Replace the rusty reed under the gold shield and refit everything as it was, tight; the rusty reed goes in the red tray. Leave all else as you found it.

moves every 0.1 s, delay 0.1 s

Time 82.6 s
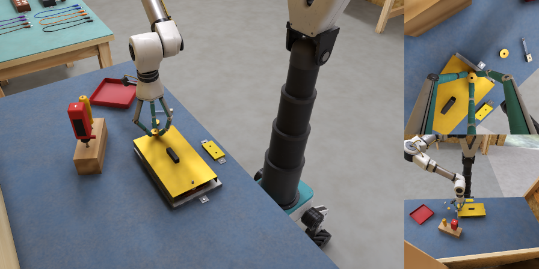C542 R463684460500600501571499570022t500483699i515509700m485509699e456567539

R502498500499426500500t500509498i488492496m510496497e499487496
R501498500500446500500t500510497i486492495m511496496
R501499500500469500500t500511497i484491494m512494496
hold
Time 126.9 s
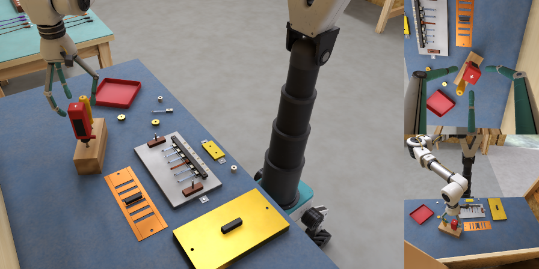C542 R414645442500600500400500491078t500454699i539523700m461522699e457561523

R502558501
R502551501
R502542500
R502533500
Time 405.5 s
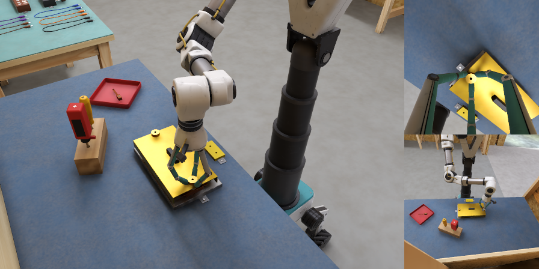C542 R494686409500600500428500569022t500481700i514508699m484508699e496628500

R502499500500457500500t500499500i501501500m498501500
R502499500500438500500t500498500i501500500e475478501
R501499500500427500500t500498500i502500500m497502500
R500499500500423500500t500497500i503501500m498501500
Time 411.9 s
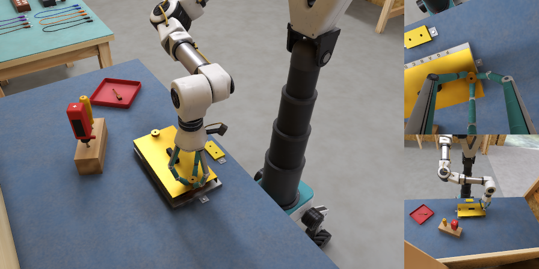C542 R494686409500600499466499406019t500483699i511511699m488509699e479610501

R501498501500540500500i470479484m528474483
R501499501500539500500
R501498501501539500500
R501498501501539500500t500527490i471478484m528474483
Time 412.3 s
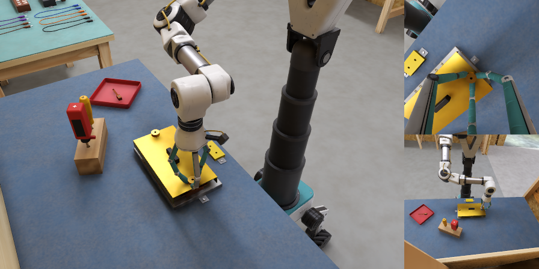C542 R494686409500600499425499433019t500482699i512510699m488509699e482615501

R502498501501538501500
R502498501500532501500i469479484m526473484
R503498501500524501500e505505500
R502498501500518500500
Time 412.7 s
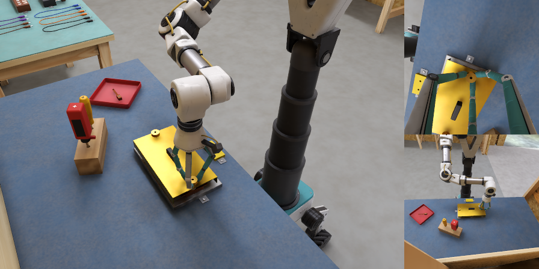C542 R494686409500600500407500464019t500482699i514508699m490509699e485618501

R503498500500514500500i467482483m523472484
R503498500500513500500
R503498500500513500500
R503498500500514500500i468481484m522471485
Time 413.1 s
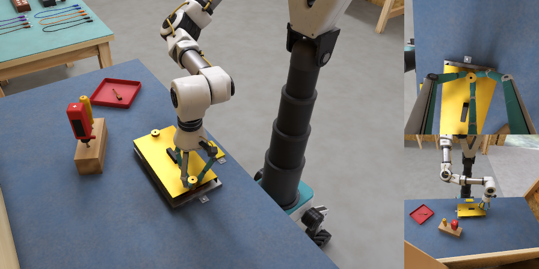C542 R494686410500600500402500482019t500482699i514508699m490510699e486619501

R502499500500499500500
Ri467483484m520470485
hold
hold
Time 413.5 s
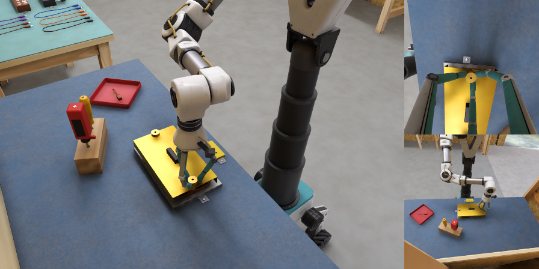C542 R494686410500600500401500486019t500482699i514508699m490509699e487620501

hold
R502498500t500523492i474485488m520479488
Rt500509497i490494496m507490496
R502497500t500499500i501500500m499500500
R502496500t500499500m499500500
R502494500t500499500i501501500m498500500
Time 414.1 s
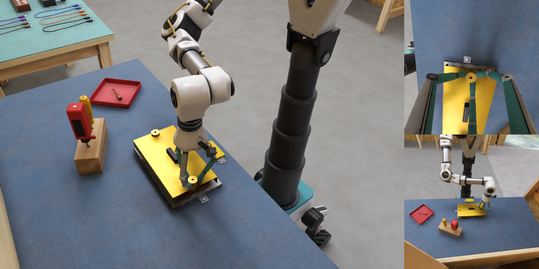C542 R494686410500600500401500484022t500480699i515509699m489510699e486619501

R502491500t500498500i501501500m498500500
R501485500t500495500i504502500m495502500
R501479500t500490500i509505500m487505500
R501475500t500486500i513507500m484507500
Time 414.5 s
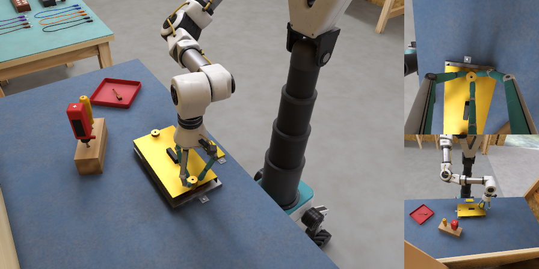C542 R494684410500600500401500484029t500477699i518510699m485511699e486619501

R501472500t500484500i515508500m484508500
R502468502500498500500t500484500i515508500m485508500
R503463505500496500500t500491500e483479500
R508453514500493500500t500497500e470464506
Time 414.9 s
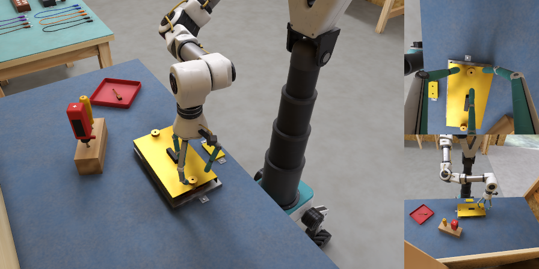C542 R494674410500600500401500483075t500454699i538521700m463522699e483615500

R511445523500491500500i501501500e459448512
R515439530501489500500e456437515
R516441533501489500500e459432515
R514457528501490500500e469444513
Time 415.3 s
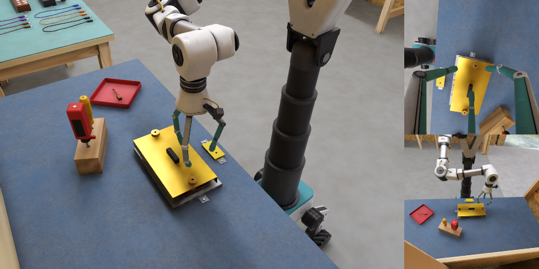C542 R497657417499600499404499474080t500454699i540523699m460523699e470598504

R511475520501492499500e480462511
R507490511501494499500
R504496505
hold
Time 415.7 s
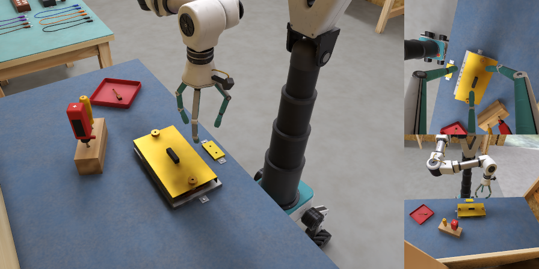C542 R500649423499600499406499465080t500454699i540523699m460523699e466588507

R502499500
hold
hold
hold
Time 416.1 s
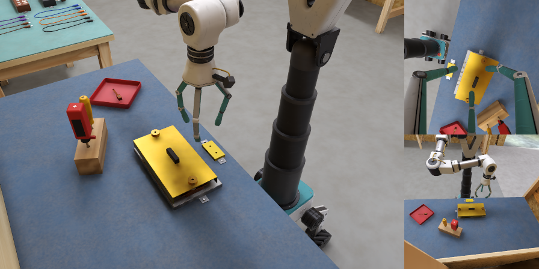C542 R500649423500600500407499464080t500454699i540523699m460523699e465588507

hold
R502499499
hold
hold
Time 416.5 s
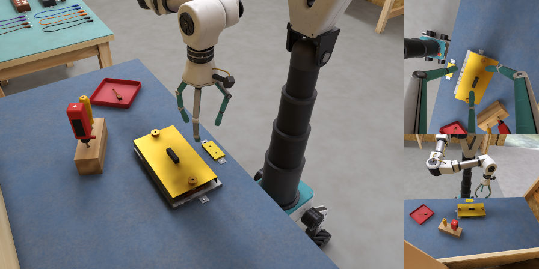C542 R500649423500600500407500464080t500454699i540523699m460523699e466588507

done
